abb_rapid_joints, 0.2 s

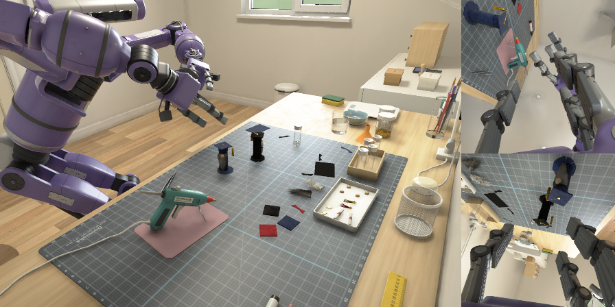R joints 88 147 -66 131 -34 23 135, 510 -383 208, 67 29 -69, -49 86 -12, 71. L joints 125 65 -87 124 2 5 24, 484 -189 223, -4 -98 -20, 42 -20 89, 56. Torso joints 249. Camera 416 -1229 536, 15 87 -47, 98 -18 -2
T_ROB_R: MoveAbsJ [87.6,146.7,-66.5,130.6,-33.9,23.3,134.6], vmax, fine, tool0;
T_ROB_R: g_MoveTo 70.5;
T_ROB_L: MoveAbsJ [125.0,64.8,-87.2,124.1,1.8,5.3,23.6], vmax, fine, tool0;
T_ROB_L: g_MoveTo 55.9;
Set_torso [249.2];

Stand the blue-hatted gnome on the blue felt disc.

Stop;
